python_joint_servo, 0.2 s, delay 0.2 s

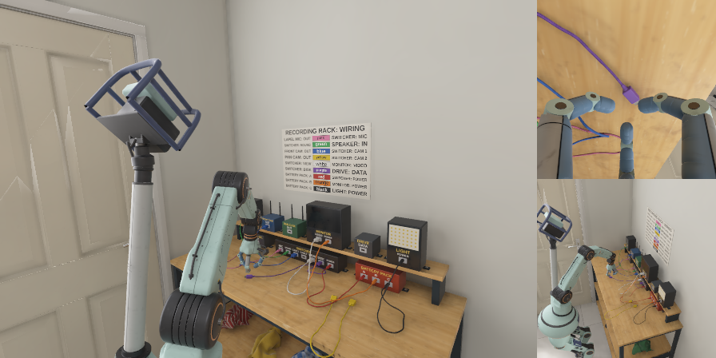R joints -34 32 89 0 47 -122, 440 330 42, 0 12 -99, -91 41 5, 34, tips 0 -25 133, 22 13 133, -21 13 132. Torso joints 233. Base. Camera -325 -543 628, 72 68 -15, 68 -73 -5
arm.servo_j([-0.586, 0.552, 1.557, 0.003, 0.827, -2.137])
arm.gripper.move(0.034)
arm.move_thumb(0.000, -0.025, 0.133)
arm.move_index(0.022, 0.013, 0.133)
arm.move_middle(-0.021, 0.013, 0.132)
torso.move(0.233)
base.move(0.000, 0.000, 0.000)

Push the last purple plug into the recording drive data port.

arm.servo_j([-0.554, 0.601, 1.548, 0.013, 0.788, -2.191])
arm.move_index(0.021, 0.013, 0.133)
